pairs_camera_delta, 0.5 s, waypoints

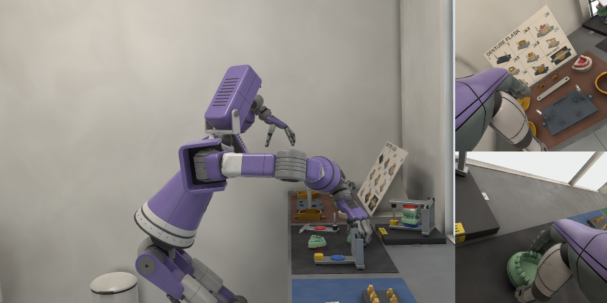R 444 297 1705, 6 99 13, 45 9 -89, 58, tips 15 12 125, 21 83 125, 4 87 125, -13 81 121. L 239 -35 2298, 6 99 12, -99 4 12, 96, tips 15 12 123, 21 -106 124, 4 -106 125, -13 -107 122. Base. Camera 558, -6 -99 -12

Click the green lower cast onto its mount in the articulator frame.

R: position x=-2 y=-11 z=-4 rotation rx=-0.2 ry=-1.2 rz=-0.1 grip=-16 thumb thumb_x=+3 thumb_y=+39 thumb_z=-11 index index_x=+0 index_y=-26 index_z=-5 middle middle_x=+0 middle_y=-16 middle_z=-3 ring ring_x=+0 ring_y=-4 ring_z=+0 | L: position x=+0 y=+0 z=+0
